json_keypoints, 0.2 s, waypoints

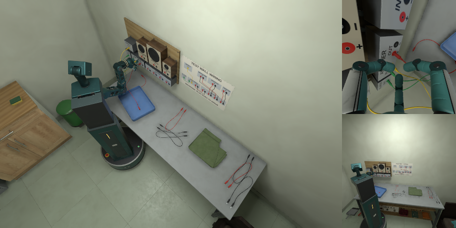R 414 -400 340, 51 -45 -73, -16 79 -60, 22, tips 0 -19 137, 17 10 137, -17 10 137. Base. Camera -979 -355 1620, 50 -14 -86, -29 -96 0
{"arm": {"points": [352.7, -345.0, 427.4, 417.1, -416.0, 352.2, 410.6, -383.1, 327.3], "thumb": [0.0, -18.8, 136.9], "index": [17.0, 9.8, 136.6], "middle": [-16.6, 9.6, 136.5]}, "base": [0.0, 0.0, 0.000]}

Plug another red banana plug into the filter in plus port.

{"arm": {"points": [337.5, -341.5, 432.1, 401.2, -421.9, 366.5, 406.5, -387.6, 343.0], "index": [16.6, 10.0, 136.6], "middle": [-16.2, 9.8, 136.6]}}
